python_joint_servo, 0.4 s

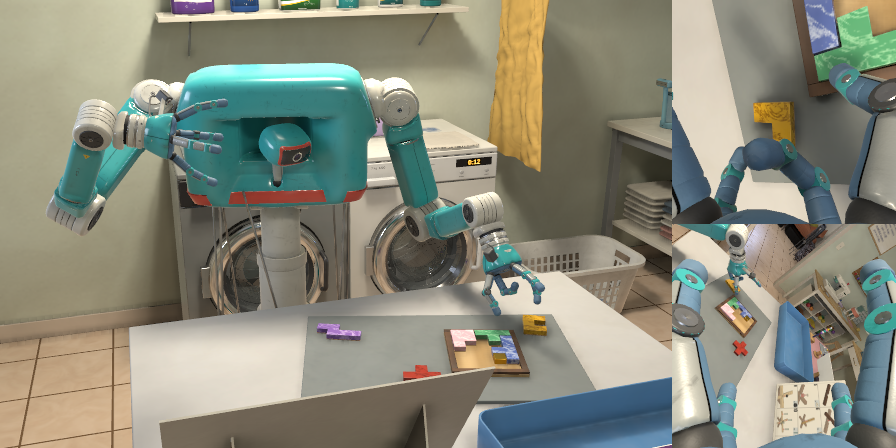R joints 45 32 -6 106 109 -77 52, 427 -92 443, -7 98 -19, 99 8 9, 126, tips 0 -73 123, 72 0 123, 0 72 123, -72 0 123. L joints -9 14 22 122 12 -82 97, 366 501 69, 53 26 -81, 39 -92 -4, 87, tips 0 50 123, 97 0 107, 0 -50 123, 17 0 79. Torso joints 515. Camera 1769 74 765, -94 3 -34, 4 100 -1
right.servo_j([0.794, 0.553, -0.103, 1.852, 1.902, -1.345, 0.910])
right.gripper.move(0.126)
right.move_thumb(0.000, -0.073, 0.123)
right.move_index(0.072, 0.000, 0.123)
right.move_middle(0.000, 0.072, 0.123)
right.move_ring(-0.072, 0.000, 0.123)
left.servo_j([-0.155, 0.242, 0.391, 2.130, 0.204, -1.428, 1.685])
left.gripper.move(0.087)
left.move_thumb(0.000, 0.050, 0.123)
left.move_index(0.097, 0.000, 0.107)
left.move_middle(0.000, -0.050, 0.123)
left.move_ring(0.017, 0.000, 0.079)
torso.move(0.515)

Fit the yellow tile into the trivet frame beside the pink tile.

left.servo_j([-0.251, 0.467, 0.477, 1.976, 0.757, -1.313, 1.236])
left.move_ring(0.017, 0.000, 0.080)
